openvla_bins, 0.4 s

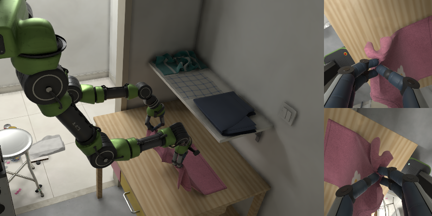R 82 254 1595, -10 81 58, -54 45 -71, 0, tips 0 -6 142, 12 8 145, -12 8 144. L -41 105 1782, -10 81 58, 99 11 1, 0, tips 0 5 142, 12 -7 145, -12 -6 144. Base. Camera 2104, 10 -81 -58

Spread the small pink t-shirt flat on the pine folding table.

109 106 103 130 128 124 0 128 128 128 128 128 128 128 128 128 109 106 104 129 132 127 0 128 128 128 128 128 128 128 128 128 128 128 128
